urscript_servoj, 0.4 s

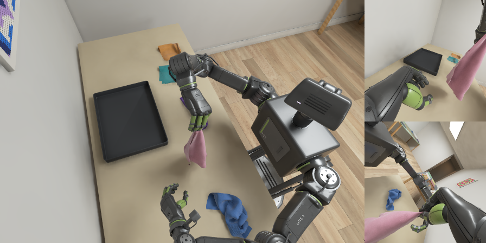R joints 110 35 -62 78 135 -85 -52, 433 -73 1164, 21 37 -91, -35 89 28, 0, tips 13 39 125, 21 47 124, 4 47 126, -13 47 122, -27 49 110. L joints 88 28 -72 52 137 -81 -11, 549 68 967, -57 -52 -64, -62 78 -8, 26, tips 16 -26 124, 21 -68 125, 4 -68 125, -13 -68 122, -28 -70 110. Torso joints 258. Base. Camera 618 275 1835, -18 -49 -85, -94 33 0
servoj([1.9276, 0.6176, -1.0745, 1.3590, 2.3547, -1.4804, -0.9132]) # right
rq_move(255) # right
set_thumb([0.013, 0.039, 0.125]) # right
set_index([0.021, 0.047, 0.124]) # right
set_middle([0.004, 0.047, 0.126]) # right
set_ring([-0.013, 0.047, 0.122]) # right
set_little([-0.027, 0.049, 0.110]) # right
servoj([1.5370, 0.4828, -1.2497, 0.9143, 2.3849, -1.4082, -0.1860]) # left
rq_move(185) # left
set_thumb([0.016, -0.026, 0.124]) # left
set_index([0.021, -0.068, 0.125]) # left
set_middle([0.004, -0.068, 0.125]) # left
set_ring([-0.013, -0.068, 0.122]) # left
set_little([-0.028, -0.070, 0.110]) # left
set_torso([0.258])
set_base([0.000, 0.000, 0.0000])

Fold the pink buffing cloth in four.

servoj([1.9246, 0.6601, -1.0726, 1.4352, 2.2937, -1.3992, -0.8981]) # right
set_thumb([0.017, 0.060, 0.117]) # right
set_index([0.020, 0.037, 0.121]) # right
set_middle([0.005, 0.041, 0.123]) # right
set_ring([-0.013, 0.048, 0.122]) # right
servoj([1.5291, 0.5190, -1.2477, 0.9565, 2.3767, -1.3727, -0.1586]) # left
rq_move(186) # left
set_thumb([0.015, -0.027, 0.124]) # left
set_index([0.021, -0.067, 0.125]) # left
set_base([0.000, 0.000, -0.0002])
